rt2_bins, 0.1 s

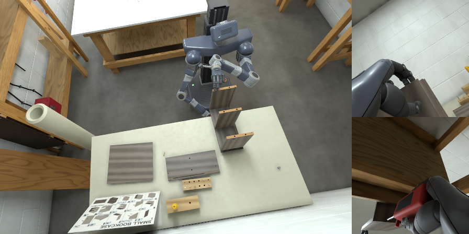R 506 -123 628, 3 -4 100, 94 35 -1, 35, tips 12 23 124, 18 72 125, 4 74 125, -12 63 120, -27 68 109. L 479 -142 1025, 89 -15 -42, -42 5 -91, 40, tips 15 -20 124, 23 -74 125, 6 -75 125, -10 -40 66, -21 -39 60. Base. Camera 1071 -395 2031, -40 -2 -91, 14 99 -8

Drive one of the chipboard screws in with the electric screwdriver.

0 128 128 128 128 128 128 201 128 128 128 128 128 128 128 128 128 128 128 128 128 128 128 128 128 128 128 128 128 190 128 128 128 128 128 128 128 128 128 128 128 128 128 128 128 128 128 128
